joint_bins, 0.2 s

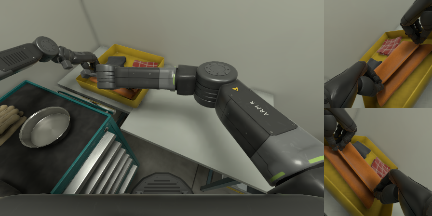R joints 79 -12 -93 70 35 -89 96, 512 153 56, 12 -3 -99, 97 -19 13, 0, tips 12 40 124, 18 48 125, 3 49 126, -13 47 122, -28 49 109. L joints 88 53 -103 68 126 -39 -47, 601 325 59, 9 -8 -99, -73 68 -12, 0, tips 17 -37 125, 18 -51 126, 4 -46 125, -12 -47 122, -27 -49 109. Torso joints 332. Base. Head 0 55. Camera 73 4 532, 56 0 -83, 0 -100 0

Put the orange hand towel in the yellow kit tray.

127 128 128 128 128 128 129 0 128 128 128 128 128 128 128 128 128 128 128 128 128 128 128 128 128 127 128 127 128 129 0 128 128 128 128 128 128 128 128 128 128 128 128 128 128 128 128 128 128 128 128 128
